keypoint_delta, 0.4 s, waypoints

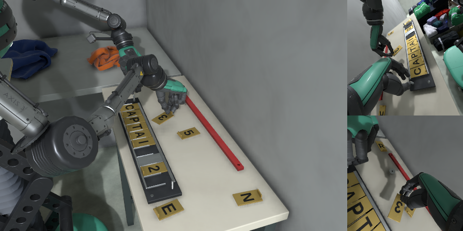R -15 550 824, 2 100 1, 69 -2 72, 0, tips 15 41 124, 23 54 125, 6 54 125, -9 40 59, -21 40 54. L -142 545 946, 1 100 -2, -55 2 83, 11, tips 14 -34 124, 23 -60 125, 6 -60 125, -10 -41 66, -21 -39 59. Camera 608, 0 57 82, 100 0 0

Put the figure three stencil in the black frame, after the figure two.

R488493431509499489483501500t502515494i498493497m499494497r500501497l500501498 L500500499503500497498500505t500500500i500500500m500501500r500500499l500500499
